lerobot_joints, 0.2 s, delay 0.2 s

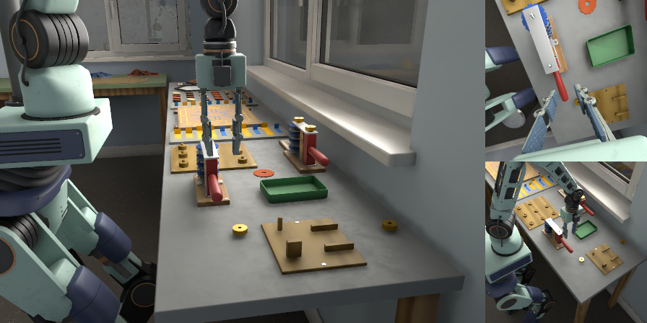R joints 36 14 27 135 -11 33 -88, 353 -60 147, 0 1 -100, 100 -3 0, 41. Torso joints 336. Base. Camera 268 -857 384, 15 93 -33, 99 -16 -1
{"j1.pos": 36.1, "j2.pos": 14.3, "j3.pos": 27.3, "j4.pos": 134.9, "j5.pos": -11.4, "j6.pos": 32.9, "j7.pos": -88.0, "grip.pos": 30, "t1.pos": 335.5, "forward.pos": 0.0, "left.pos": 0.0, "turn_left.pos": 0.0}

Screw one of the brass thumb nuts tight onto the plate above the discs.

{"j1.pos": 40.9, "j2.pos": 24.4, "j3.pos": 20.3, "j4.pos": 129.3, "j5.pos": -17.8, "j6.pos": 28.3, "j7.pos": -93.1, "grip.pos": 30, "t1.pos": 335.5, "forward.pos": -0.1, "left.pos": 0.1, "turn_left.pos": 0.0}
